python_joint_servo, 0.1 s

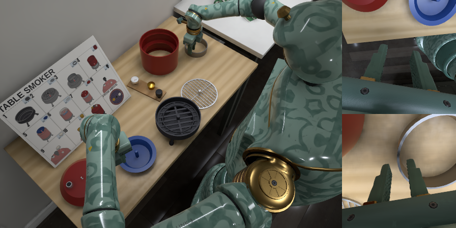R joints 70 50 -89 63 -119 79 -8, 515 -427 850, 0 0 -100, -1 -100 0, 25. L joints 104 61 -102 113 125 -103 53, 427 296 1055, -1 1 -100, -50 -86 0, 36. Torso joints 386. Base. Camera 150 464 1812, 24 -45 -86, -88 -48 1
right.servo_j([1.222, 0.879, -1.548, 1.108, -2.077, 1.380, -0.136])
right.gripper.move(0.025)
left.servo_j([1.813, 1.064, -1.773, 1.970, 2.179, -1.801, 0.930])
left.gripper.move(0.036)
torso.move(0.386)
base.move(0.000, 0.000, 0.000)

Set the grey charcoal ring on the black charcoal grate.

right.servo_j([1.183, 0.850, -1.541, 1.057, -2.067, 1.337, -0.140])
